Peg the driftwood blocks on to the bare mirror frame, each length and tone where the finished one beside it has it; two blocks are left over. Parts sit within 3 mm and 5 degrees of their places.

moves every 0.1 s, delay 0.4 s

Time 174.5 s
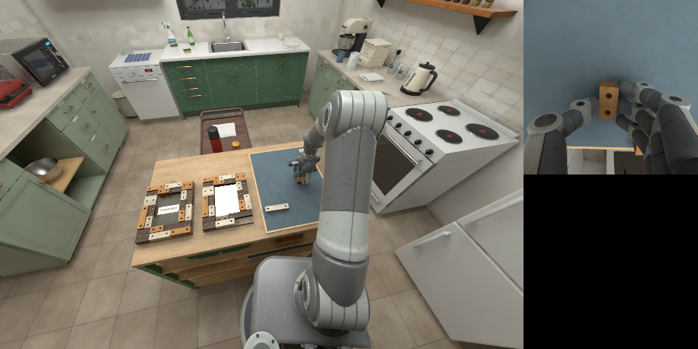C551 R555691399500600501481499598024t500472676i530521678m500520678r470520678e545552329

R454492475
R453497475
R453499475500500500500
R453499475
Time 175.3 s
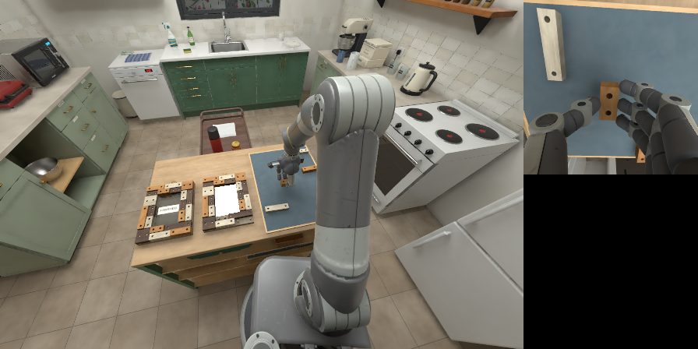C551 R525680383501600502481498598023t500473676i530521678m500520678r470520678e532540314

R453500474
R453500475
R454501474
R454501474500500501500
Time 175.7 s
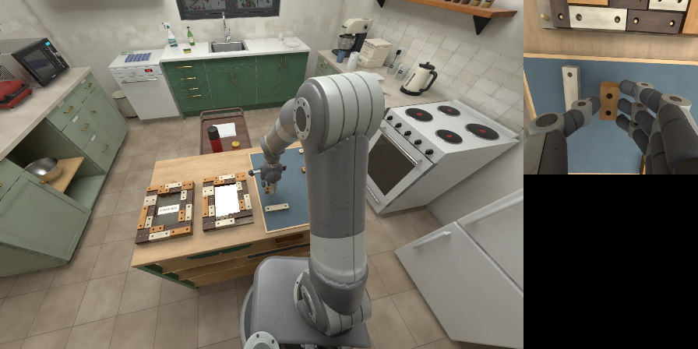C551 R505680372501600502481498598023t500473676i530521678m500520678r470520678e523537308

R453500475
R453500475
R453501475
R454502475
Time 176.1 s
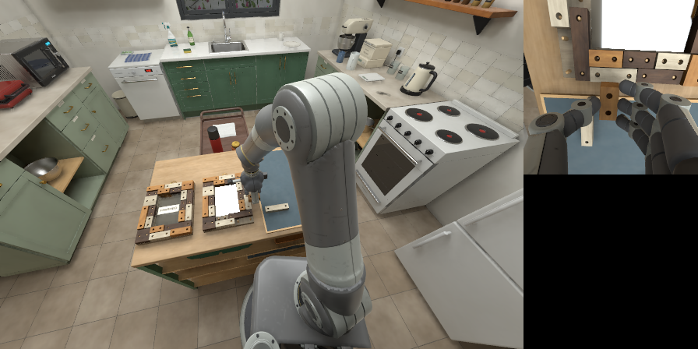C551 R484680361500600502481498598023t500473676i530521678m500520678r470520678e515536303

R459504477
R465506480
R474508486
R484509491
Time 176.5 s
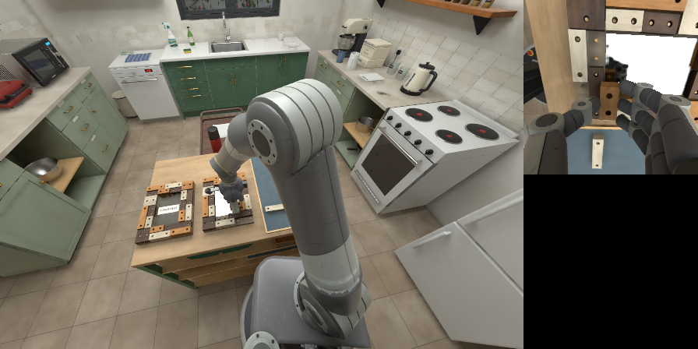C551 R463681350500600502481498598023t500473676i530521678m500520678r470520678e506538299

R493507496
Rm500493498
hold
hold
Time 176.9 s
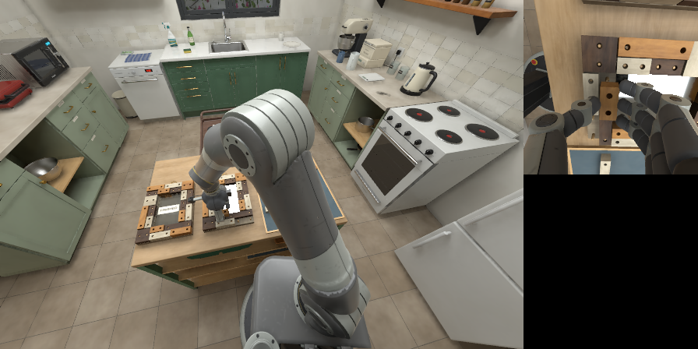C551 R451684343500600502481498598023t500473676i530521678m500520678r470520678e499540298

hold
R500501500501499501500
R500502500502498501500
R500505499
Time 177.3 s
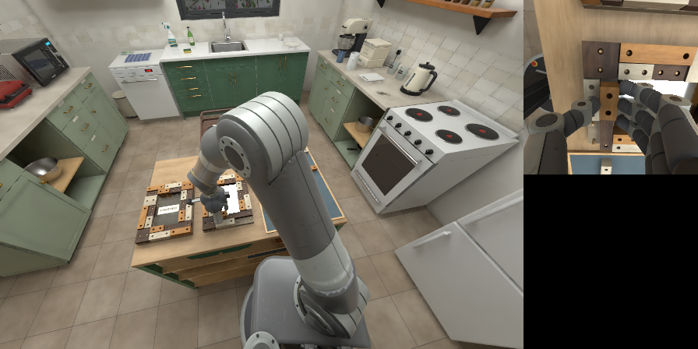C551 R451685343500600502481498598023t500473676i530521678m500520678r470520678e499541299

R500507499
R500509499
R500508499
R500505500
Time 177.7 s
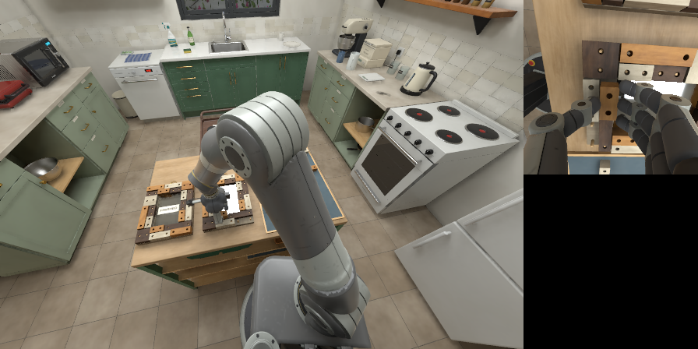C551 R450686343499600504479496598023t500473676i530521678m500520678r470520678e498541299

R501501500
hold
hold
Rt500506499i500498500m500494498r500498500
